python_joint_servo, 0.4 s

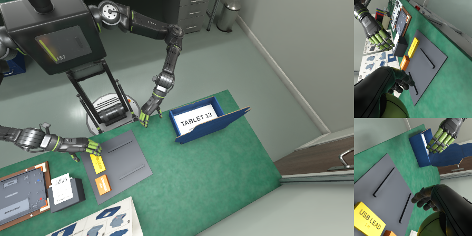R joints 45 49 -49 111 68 -57 -48, 498 -143 951, 50 -3 -87, 6 100 0, 80, tips 15 -1 124, 21 94 125, 4 94 126, -12 94 122, -27 96 106. L joints 51 62 -58 110 89 -48 -68, 482 196 951, 50 -4 -87, 6 100 -1, 76, tips 15 -1 125, 21 -92 125, 4 -93 125, -12 -93 122, -27 -95 107. Torso joints 460. Base. Camera 777 72 1740, -28 28 -92, 51 85 10
right.servo_j([0.786, 0.851, -0.860, 1.945, 1.186, -0.994, -0.832])
right.gripper.move(0.080)
right.move_thumb(0.015, -0.001, 0.124)
right.move_index(0.021, 0.094, 0.125)
right.move_middle(0.004, 0.094, 0.126)
right.move_ring(-0.012, 0.094, 0.122)
right.move_little(-0.027, 0.096, 0.106)
left.servo_j([0.883, 1.081, -1.010, 1.919, 1.561, -0.845, -1.180])
left.gripper.move(0.076)
left.move_thumb(0.015, -0.001, 0.125)
left.move_index(0.021, -0.092, 0.125)
left.move_middle(0.004, -0.093, 0.125)
left.move_ring(-0.012, -0.093, 0.122)
left.move_little(-0.027, -0.095, 0.107)
torso.move(0.460)
base.move(0.000, 0.000, 0.000)

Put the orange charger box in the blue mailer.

right.servo_j([0.913, 0.679, -0.867, 1.492, 1.341, -0.997, -1.170])
left.servo_j([0.882, 1.082, -1.010, 1.921, 1.560, -0.844, -1.178])
left.move_thumb(0.015, -0.001, 0.124)
left.move_little(-0.027, -0.094, 0.107)
